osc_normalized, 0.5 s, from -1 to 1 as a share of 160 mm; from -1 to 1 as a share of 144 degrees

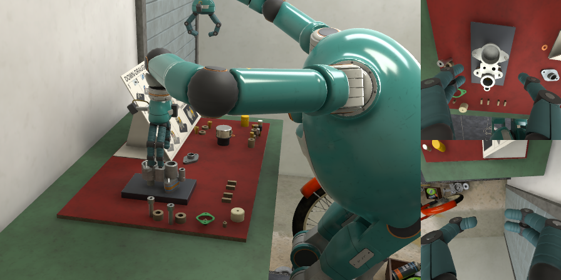R 540 -526 298, 1 0 -100, 100 1 1, 42, tips 0 -30 129, 12 29 130, -12 29 130. L 499 205 125, 1 1 -100, 5 -100 -1, 96, tips 0 59 146, 12 -55 147, -12 -55 147. Base. Camera 188 1229 610, 16 -91 -39, -98 -18 2

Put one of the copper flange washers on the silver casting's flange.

[0.000, 0.000, 0.000, 0.000, 0.000, 0.000, 0.33, 0.000, 0.000, 0.000, 0.000, 0.000, 0.000, 0.000, 0.000, 0.000, 0.079, -0.205, 0.093, -0.001, -0.001, 0.142, -0.01, 0.000, -0.072, -0.002, 0.000, 0.120, -0.101, 0.000, 0.117, -0.102, 0.000, 0.000, 0.000]
